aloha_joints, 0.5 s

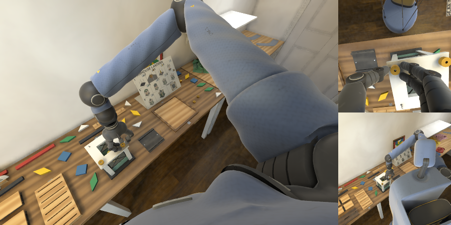R joints 97 12 -116 119 -66 -5 94, 552 52 208, 0 -1 -100, -17 99 -1, 25, tips 0 -24 176, 15 23 178, -15 23 178. Torso joints 889. Base. Camera 128 -35 900, 58 -26 -77, -40 -91 0
[1.696, 0.217, -2.019, 2.073, -1.150, -0.090, 1.638, 0.16, 0.000, -0.024, 0.176, 0.015, 0.023, 0.178, -0.015, 0.023, 0.178, 0.889, 0.000, 0.000, 0.000]

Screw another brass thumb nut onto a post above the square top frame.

[1.751, 0.189, -2.088, 2.075, -1.070, -0.072, 0.699, 0.18, 0.000, -0.025, 0.176, 0.015, 0.024, 0.178, -0.015, 0.024, 0.178, 0.890, 0.000, 0.000, 0.000]
